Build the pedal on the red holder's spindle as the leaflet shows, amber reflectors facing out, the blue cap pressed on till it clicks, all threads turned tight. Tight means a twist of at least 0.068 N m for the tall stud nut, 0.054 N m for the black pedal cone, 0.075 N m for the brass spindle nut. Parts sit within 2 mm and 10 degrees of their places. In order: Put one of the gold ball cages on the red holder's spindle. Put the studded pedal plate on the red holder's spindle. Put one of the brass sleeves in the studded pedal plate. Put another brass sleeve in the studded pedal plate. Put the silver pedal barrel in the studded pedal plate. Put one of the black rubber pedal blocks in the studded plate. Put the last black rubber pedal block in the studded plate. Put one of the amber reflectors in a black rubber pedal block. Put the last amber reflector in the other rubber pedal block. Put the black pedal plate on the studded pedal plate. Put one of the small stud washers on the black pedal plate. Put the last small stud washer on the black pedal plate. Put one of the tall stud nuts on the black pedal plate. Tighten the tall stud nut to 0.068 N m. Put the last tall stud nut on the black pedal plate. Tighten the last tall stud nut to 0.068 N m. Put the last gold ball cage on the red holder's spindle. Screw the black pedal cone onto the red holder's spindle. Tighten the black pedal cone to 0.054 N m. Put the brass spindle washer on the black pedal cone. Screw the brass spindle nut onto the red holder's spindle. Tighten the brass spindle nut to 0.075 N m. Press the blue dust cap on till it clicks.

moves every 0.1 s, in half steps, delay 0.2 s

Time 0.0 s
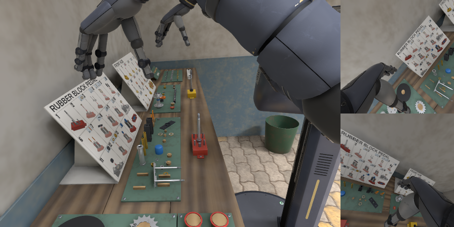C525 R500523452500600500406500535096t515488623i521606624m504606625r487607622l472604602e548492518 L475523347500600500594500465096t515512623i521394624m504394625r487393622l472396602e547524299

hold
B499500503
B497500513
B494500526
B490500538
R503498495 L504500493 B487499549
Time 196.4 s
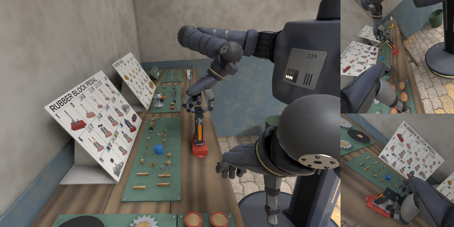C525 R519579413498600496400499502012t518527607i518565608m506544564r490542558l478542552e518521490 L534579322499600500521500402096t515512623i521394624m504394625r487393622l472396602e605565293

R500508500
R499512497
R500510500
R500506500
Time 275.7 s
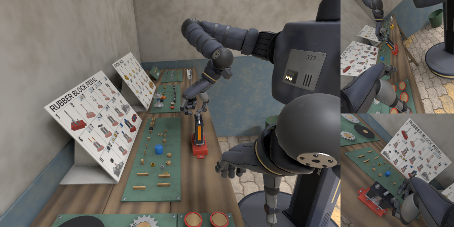C525 R517585422500600500400500490006t514532606i518562608m506543574r490540566l478539559e523513499 L534579323499600500521500402096t515512623i521394624m504394625r487393622l472396602e605566293

R532502490t506502499 L498504492
R523500517t502501500 L498500499
R503498533t500501500 L501496506
R497500538
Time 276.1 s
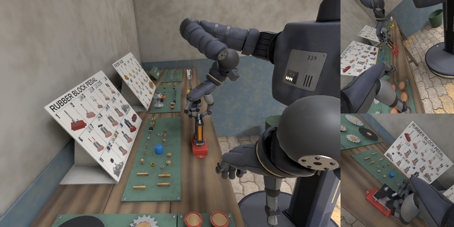C525 R522585417500600500401500490006t519532606i518562608m506543574r490540566l478539559e521513494 L534580322499600500521500402096t515512623i521394624m504394625r487393622l472396602e605566293

R499502532t499500500e513498532
R482500517
R465498499
R476500485
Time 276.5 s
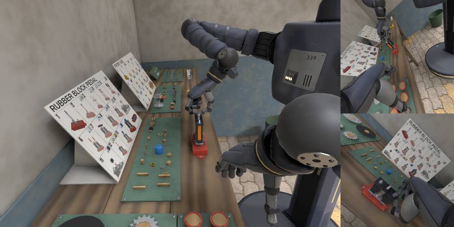C525 R521585424500600500401500490005t518533607i518562608m506543574r490540566l478539559e523514502 L534579323499600500521500402096t515512623i521394624m504394625r487393622l472396602e605565293

R498500473t499500500
R503500464
R504500460t504500500
R520500468t507500500
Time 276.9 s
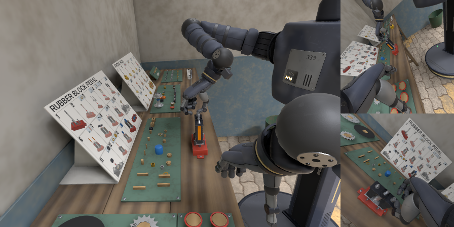C525 R517585421500600500400500490005t512532606i518562608m506543574r490540566l478539559e522514498 L534579323499600500520500402096t515512623i521394624m504394625r487393622l472396602e605565293

R535500482e495492471 L500504493
R522502509t504501499
R503500533t501500500 L501498503
R498498541 L500496507
